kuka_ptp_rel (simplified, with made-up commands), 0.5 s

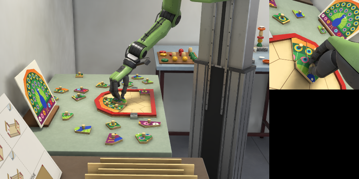R joints -35 23 105 -34 35, 278 -294 825, 2 2 -100, 97 -25 1, 5, tips 15 36 124, 24 57 126, 6 56 125, -10 42 59. Torso joints 875. Base. Camera 1354 793 1404, -69 -64 -34, -68 73 1

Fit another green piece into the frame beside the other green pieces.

PTP_REL {A1 1.01, A2 -0.75, A3 -2.40, A4 1.75, A5 -0.73}
GRIP(0.0)
